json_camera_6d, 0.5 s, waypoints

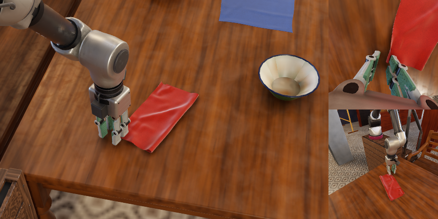R -123 49 1298, -1 66 75, 83 43 -37, 28. Camera 1789, 1 -66 -75
{"arm": {"position": [-0.123, 0.049, 1.298], "rotation": [0.562, -0.617, 0.551, 0.827, 0.425, -0.367], "gripper": 0.028}}

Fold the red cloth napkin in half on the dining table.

{"arm": {"position": [-0.129, 0.013, 1.273], "rotation": [0.562, -0.618, 0.550, 0.827, 0.426, -0.367], "gripper": 0.028}}
